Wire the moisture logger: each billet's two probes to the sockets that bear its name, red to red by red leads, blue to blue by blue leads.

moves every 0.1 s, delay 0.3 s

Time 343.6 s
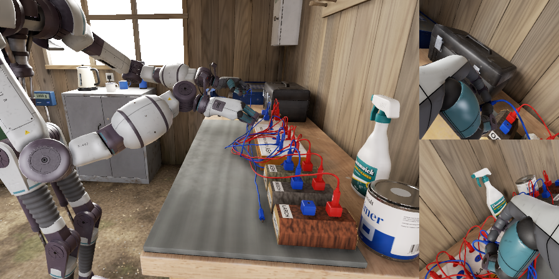C519 R539557469581543540547493412000t524546633i527571636m509555583e391571409 L550555585572543446438506422000t525454633i531430636m509445579e385535629

R505508503505503496500 L506507499495496497500
R502503501m500501498 L503503499t503482490i502518488e501508491
Ri501489493 L501501499499499499500t503486492i502515490m500500499e501502498
L500500500t502490495i501511493m500499497
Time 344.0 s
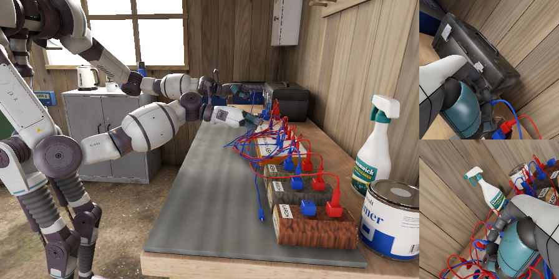C519 R543561472587531538540499408000t524546633i528571636m509555580e392571416 L555558585579531447444500417000t524454633i529430636m509445580e386547618

Lm500499498
hold
hold
R504499502 L502500497
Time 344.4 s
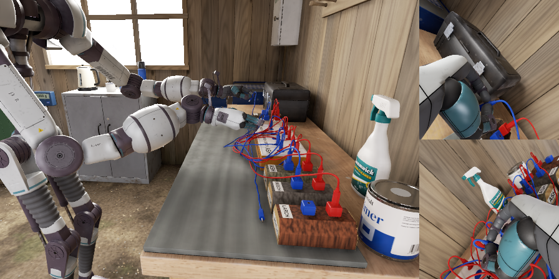C519 R544561472588530537539500408000t524546633i528570636m509556579e392572416 L555559585580529448445500416000t524454633i527430636m509444579e386548617

R509497506 L506499492
R517494513500500499500 L511499486500500499500
R523495518501500499500e520488519 L516500481499500499500
R528494521501500498500e523485522 L519500477498500498500
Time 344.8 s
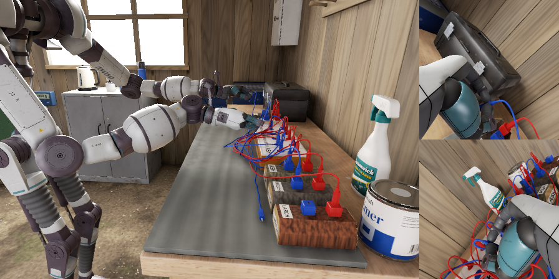C519 R545560473588529537539500408000t524546633i528570636m509556579e394571418 L556558584580529448445500416000t524454633i527430636m509444578e387548616

R530495521501500497500t502511495i502488492e524484524 L520498476
R529503520501501496500t502513494i502486491e522486525 L519504476498500497500i502512492
R528508519502500495500t503515492i503484489 L519505478497500496500t502491496i502511493
R521516513502500495500t503517491i504482488 L516510481497500495500t502489495i503512492
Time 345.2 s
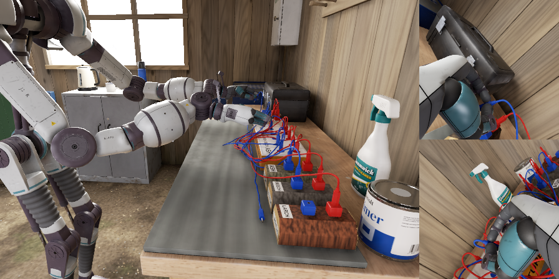C519 R555557481589526538539500408000t524546633i528570636m509556579e403565427 L563558576580526447445500416000t524454633i527430636m509444578e395552607

R511522506502500495500t503519489i504480486 L512512486497499495500t502490495
R503521502t503522488i505479485 L506514492498499497500t502489495
R500513500t503521488i504480487 L502509497t502487494i502514491
R500506500t502517491i503483490m500500499 L500506500t501491496i501511493
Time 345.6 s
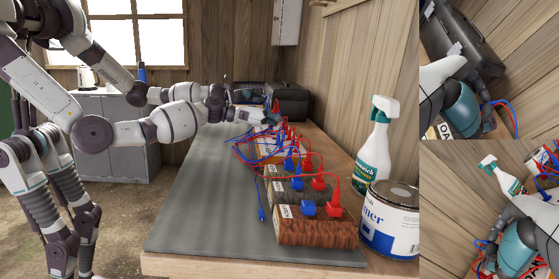C519 R566564488591519538539500408000t525546633i527570636m509556579e409561436 L571562566582519446445500417000t525454633i528430636m509444578e400559592

R499508500t502514493i503486492m500500498 L499508500
R500508500t501511495i502489494 L500508500
R501506500m501500500 L501505500
Rt501513493i500487492m500500501 L500506500t501488494i501513492
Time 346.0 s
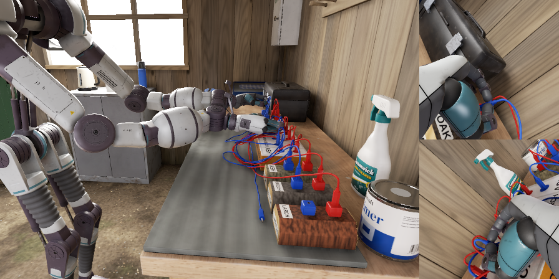C519 R566568488591518538539500408000t524547633i527570636m509556578e408561437 L572565565582518446445500416000t525454633i529430636m509444578e400561588

Rt502516492i502484491 Lt502486493i502515490
Rt502518490i503482489 Lt502484491i502517488
Rt502520488i503480487 Lt502482490i504519487
Rt502522486i502478485 Lt502480489i505521485
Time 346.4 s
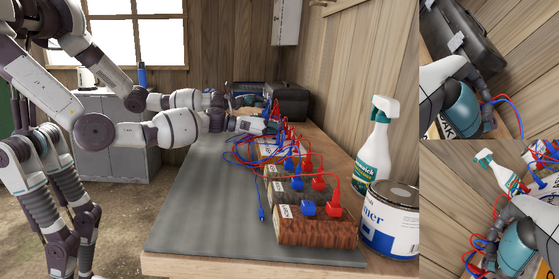C519 R566569488591518538539500408000t525547634i529570636m509556578e408561437 L571566565582517446445500416000t525454633i527430636m509444578e400561587

Rt503523486i503477485 Lt502479488i505522484
Ri505477484
hold
L501501500
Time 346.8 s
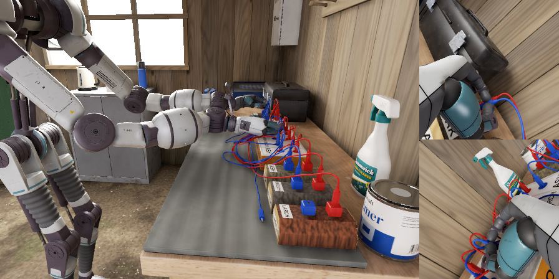C519 R566569488591518538539500408000t525547633i527571637m509556578e409561437 L571566566582518446445500416000t526453633i527430636m509444578e400562587

hold
hold
hold
R500504500e502498496 L503500500
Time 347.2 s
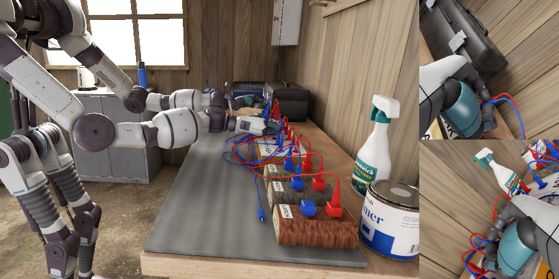C519 R566569488591518538539500408000t525547633i527571637m509556578e409561437 L571566566582518446445500416000t526453633i527430636m509444578e400562587

R500503502e504496494 L505498500
R499503502e502498496 L506498501
R497503502 L506499501t501481490i505521485
R495503502 L504502501t500485492i504518488m500500499
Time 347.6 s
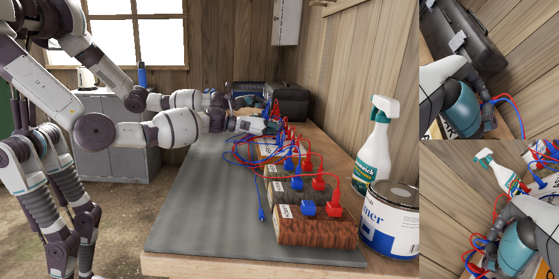C519 R566569489591518538539499408000t524548633i527571637m509556578e410560436 L572566566582518446445500416000t526454633i527430636m509444578e401561587

R494503502 Lt500489495i503514491m500500498
R495503501 L499503500t500490496i503513492
R495503500 L498503500t500488494i503514490m499500500
R495503500 L497503500t499490495i502513492m500500501
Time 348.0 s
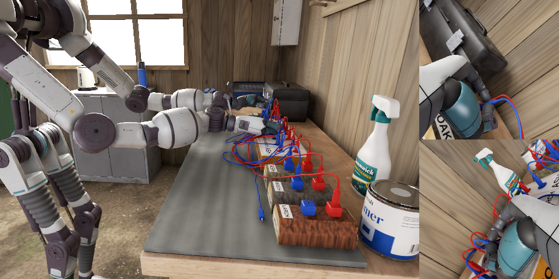C519 R565568489591518538539500408000t524547633i527571637m509556578e409561435 L574566566582518446445500416000t526454633i527430636m509444578e402561586

R495503499 L496503500t500488493i502514490
L495503500t501485492i504516489
L494503500t501483491i504518487
L495502501i504518488
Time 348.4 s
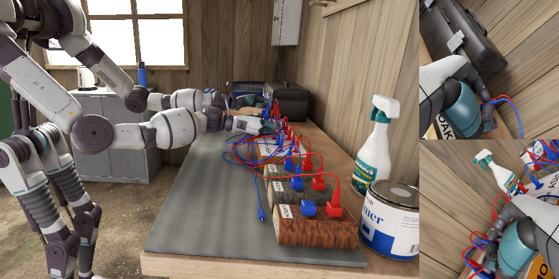C519 R563568490591518538539500408000t524547633i527571637m509556578e407562435 L573566566582517446445500416000t525454634i527430636m509444578e401561587

L496502501i504519487e496500505
Lt501481490i504521485
Lt502479488i505523483
hold
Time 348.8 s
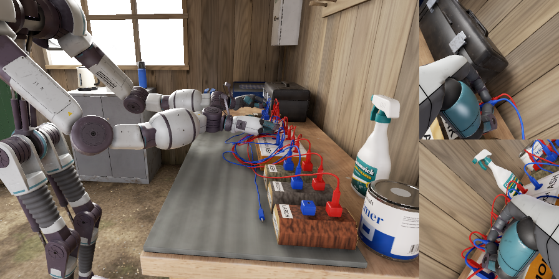C519 R563568489591518538539500408000t524547633i527571637m509556578e407562434 L571566566582517446445500416000t525454633i527430636m509444578e399562588

hold
hold
R498503498499500503500 L498503502
R497503496498500505500 L496503503501500501500
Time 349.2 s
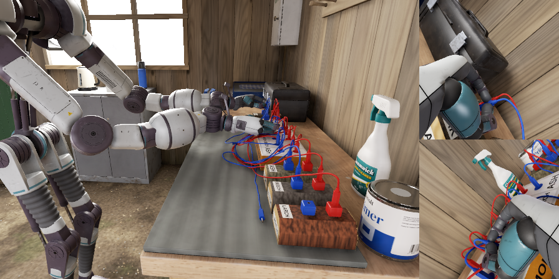C519 R563568489591518538539500408000t524547633i527571637m509556578e407562434 L570566566582517446445500416000t524454633i527430636m509444578e399562588

R496503495498500506500 L496503504501500502500
R496503495497501507500 L495504505
R496504496497500507500 L496504505501500502500
R496504497498500506500 L496505505
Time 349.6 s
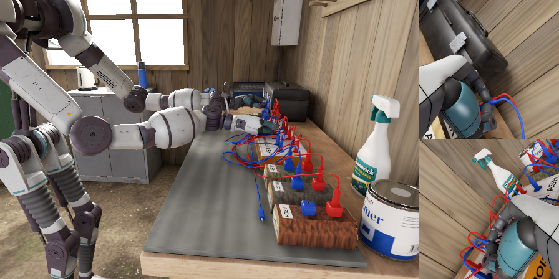C519 R562569488590523538539500408000t524547633i527571637m509556578e407563433 L570566566582518446445500416000t524454633i527430637m509444578e398561590

R497504497498500505500
R498504497498500504500 L497506505
L497505504
R499504499
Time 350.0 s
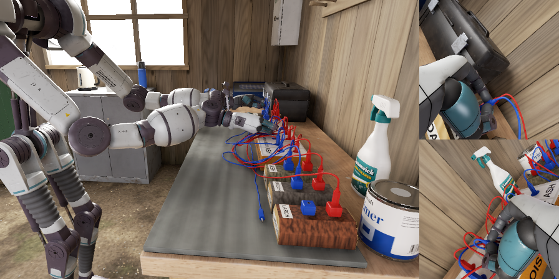C519 R560569487587532537539500408000t524547633i527571637m509556578e406563432 L569566567582520446445500417000t524454633i527429637m509444578e398561591

hold
hold
hold
hold
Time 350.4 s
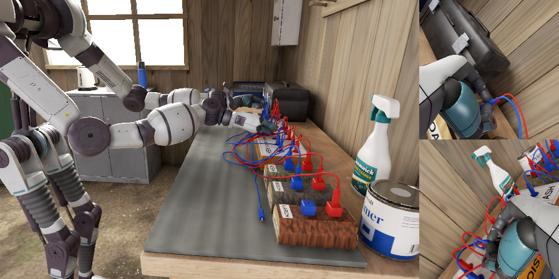C519 R560569487587534536539500408000t524547633i527571637m509556578e406563432 L568567567582520446445500417000t524454633i527429637m509444578e397561591

hold
hold
Lt502480489i505524481m500501501
hold
hold
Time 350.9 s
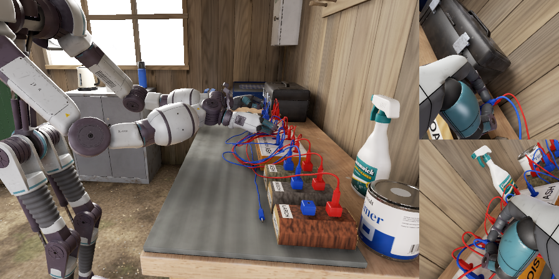C519 R560569487587534536539500408000t524547633i527571637m509556578e406563432 L569567567582520446445500417000t524454634i527429637m509444578e397561591

hold
hold
hold
hold
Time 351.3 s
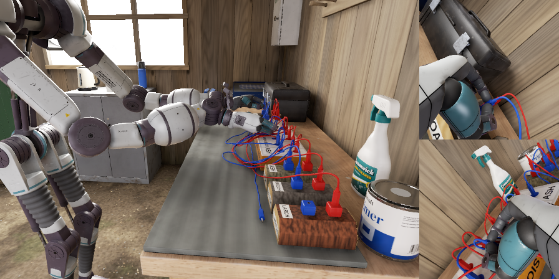C519 R560569487587534536539500408000t524547633i527571637m509556578e406563432 L568567567582520446445500417000t524454634i528430637m509445579e397561591

hold
R498495499 L499502503
R498489499e501499495 L500502502
R500489500t504521487i505478485 L501502501
R502497500t503517490i504481488m500500499 L503502501
R504502501502500496500t502514493i503485491m500501498 L502502502501500501500
R506502502504500491500t502511495i503487493m500500499 L500503503
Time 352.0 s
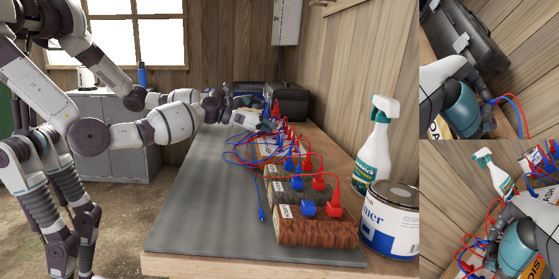C519 R560566486587534536539500408000t524547633i527571637m509556578e407562431 L569567567582520446445500417000t524454634i528430637m509445579e398561591

R506504502504500489500t502512494i503486492
R507504503504500490500t502511494i503488492m500499501 L499503504
R510504504503500494500i501488493 L498503503
R512503504m500500501 L497503503
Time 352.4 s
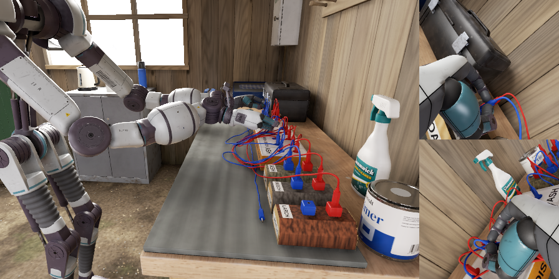C519 R562565487590523537539500408000t524547634i528571637m509556577e407562433 L569567567582521446445500417000t524454634i528430636m509445579e398560591

R508506502 L497504501
R502510500 L498504500
R499510500 L499506501
R499507500 L500509502
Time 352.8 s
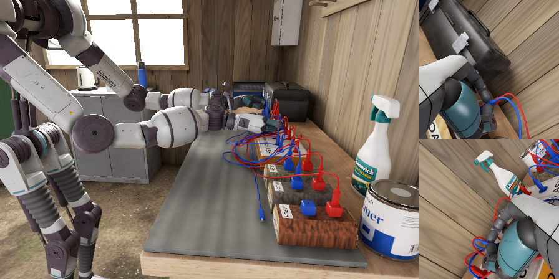C519 R566566488591517538539500408000t523547634i527570637m509556578e409560436 L569567567582520446445500417000t524454634i528430636m509445579e398561591

Rt502513493i503487492 L500512502
Rt502515492i503485491 L500514502
Rt502517490i503483489 L501516502
Rt503519489i504481487 L501516502t502477486i504521485
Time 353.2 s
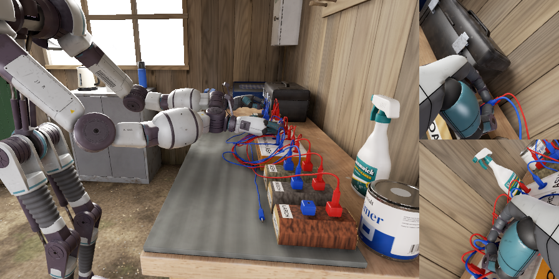C519 R566568488591517538539500408000t524547634i527570637m509556578e409560436 L569567567582520446445500417000t525454634i528430636m509445579e398561590

Rt503521488i505479486 L501515501
R502503500t503523486i503477484 L501512500500499501500
Rt503523486 L501513500
hold
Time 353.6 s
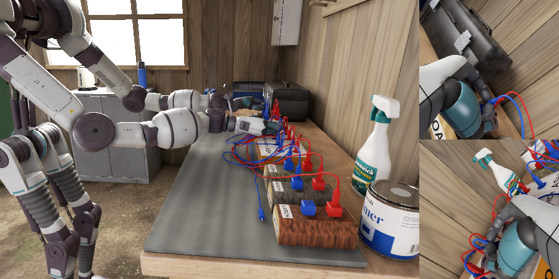C519 R566569488591517538539500408000t525547633i528570637m509556578e409560436 L569570568582520446445500417000t526454634i528430636m509445579e398561589

hold
hold
R502503501 L501508500
R502502503 L501504500
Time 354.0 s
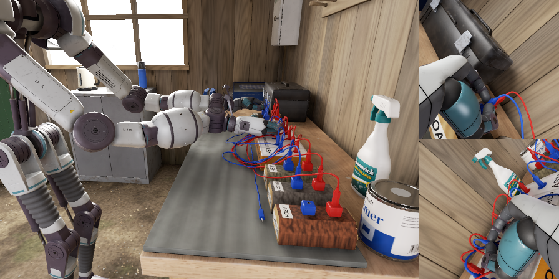C519 R566569488591517538539500408000t525547633i527571637m509556578e409560436 L569570568582520446445500416000t527454634i527430636m509445579e398562589

R500502503
R497502503 L501504500
R496502503e498501497
R495502503
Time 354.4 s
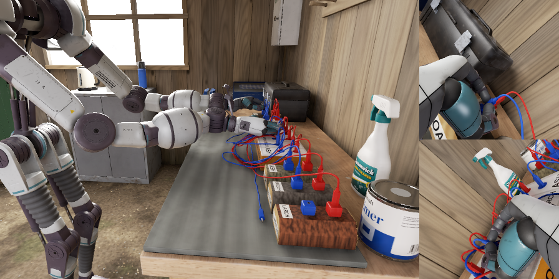C519 R566569489591518538539500408000t525547633i527571637m509556578e409561436 L569570568582521446445500416000t527454634i527430636m509445579e398562589

R495502502
R495502502 L501504500
R495502501
R495503500t503520489i504479487
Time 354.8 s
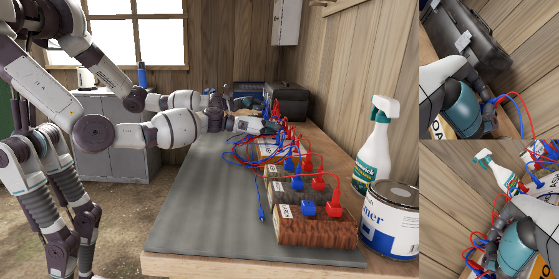C519 R564569490591518538539500408000t525547633i527571637m509556578e408562435 L569570568582521447445500416000t527455634i527430636m509445579e398562589

Rt502516491i503483489m500500498
Rt501512494i502487492
Rt501511494i501487493m500500499
Rm500500501
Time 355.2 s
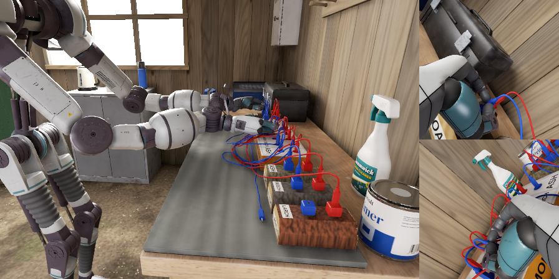C519 R562568490591517538539500408000t524547634i529570637m509556577e407563435 L569570568582520447445500416000t526455634i527430636m509445579e398562589

hold
hold
R500505500
R500506500
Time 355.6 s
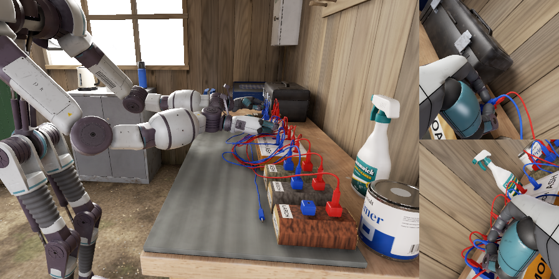C519 R562568490591517538539500408000t524547634i527570637m509556578e407563435 L569570568582520447445500416000t526455634i527430636m509445579e398562589

R499507500t502513493i503486492m500500501
Rt502515492i503484490
Rt503517491i504482489
Rt502519489i502480487
Rt504523486i498479486
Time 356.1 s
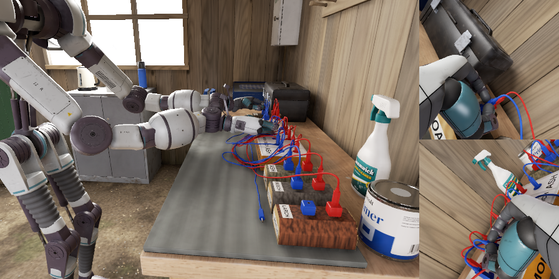C519 R562569490591517538539500408000t525547634i529570637m509556578e406563435 L569570568582520447445500416000t527454634i527430636m509445579e398562589

R499506499500500502500t506524485i503476483
R498506497499500505500
R497505496498500506500
R497506495497501507500
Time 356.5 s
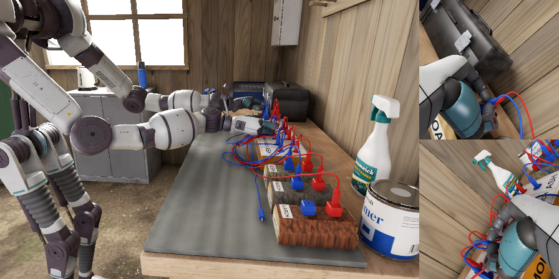C519 R562569490591518538539500408000t522547634i528570638m509556579e406563435 L569570568582520447445500416000t527454634i527430636m509445579e398562589

R497506495498501507500
R497504495498500507500
R496505494498500506500
R496505493498501505500
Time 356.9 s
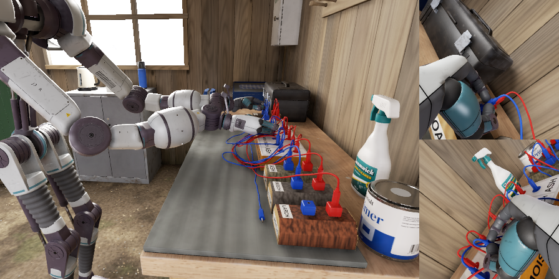C519 R561569489589527537539500408000t522547633i528571638m509556579e406563434 L569570568582520447445500416000t527455634i527430636m509445579e398562589

hold
R499504496499500502500
hold
hold
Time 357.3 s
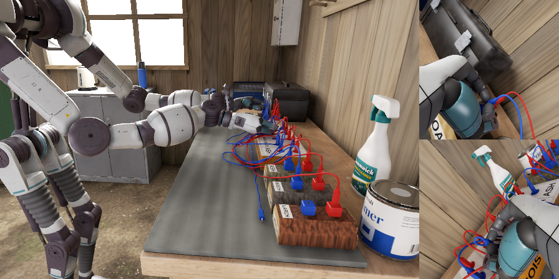C519 R560570488587533537539500408000t523547634i528571639m509556579e406563433 L569570568582521447445500416000t527455634i527430636m509445579e398562589

hold
R500505498
R501505498
R502505499
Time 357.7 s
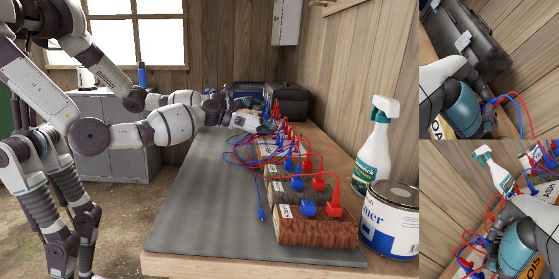C519 R560570487587533537539500408000t523547634i528571639m509556579e406563433 L569570568582521447445500416000t527455634i527430636m509445579e398562589

R503504499
R502503498
R501504496
R499504497
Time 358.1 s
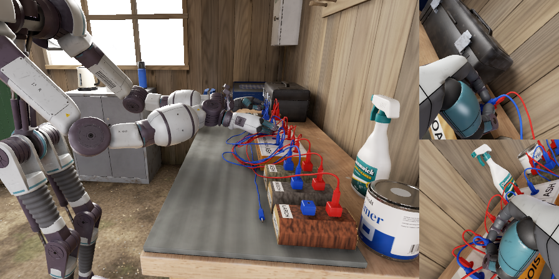C519 R561570488587534537539500408000t523547634i528571639m509556579e407563434 L569570568582521447445500416000t527454634i527430636m509445579e398562589

R498504498
R499504500
hold
R500507499
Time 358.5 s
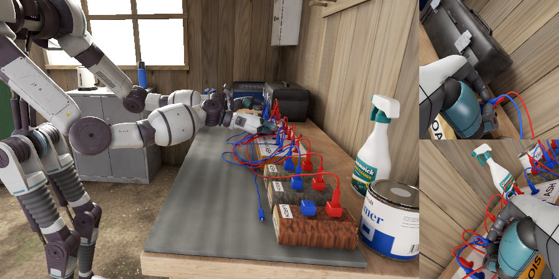C519 R561570488587534537539500408000t523547634i528571639m509556579e406563433 L569570568582520447445500416000t527455634i527430636m509445579e398562589

R501509498
R501512498e501499498
R501515498 Le500497504
R501517498
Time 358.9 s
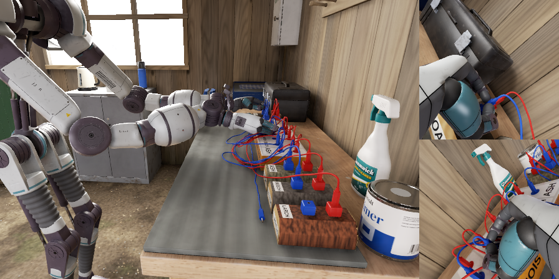C519 R561571488587533537539500408000t523547634i528571638m509556579e406563434 L569570568582520447445500416000t527454634i527430636m509445579e398562589

R501518498
R501519498500501502500
R501519498
R501517498
